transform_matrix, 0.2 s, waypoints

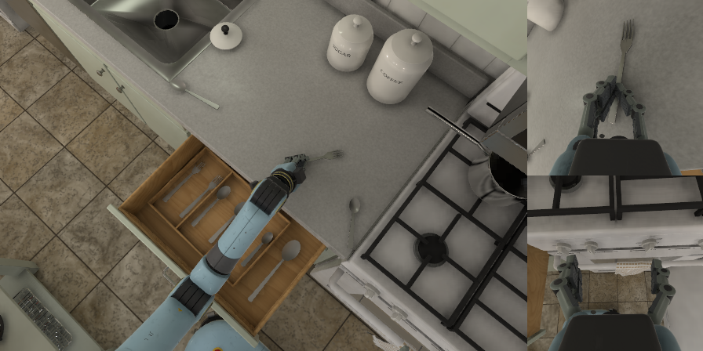R 492 -243 952, 71 -1 -71, -1 -100 0, 104. L 718 297 909, 74 8 -67, -39 -76 -52, 0. Camera 388 156 1889, 22 19 -96, 65 -76 0
right matrix: 0.706 -0.005 0.708 0.492 -0.002 -1.000 -0.005 -0.243 0.708 0.002 -0.706 0.952; gripper: 0.104
left matrix: 0.555 -0.385 0.737 0.718 -0.639 -0.765 0.081 0.297 0.533 -0.516 -0.671 0.909; gripper: 0.000

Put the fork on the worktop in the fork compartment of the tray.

right matrix: 0.716 -0.005 0.698 0.493 -0.003 -1.000 -0.003 -0.243 0.698 0.000 -0.716 0.953
left matrix: 0.562 -0.393 0.728 0.651 -0.636 -0.768 0.076 0.291 0.529 -0.506 -0.681 0.904
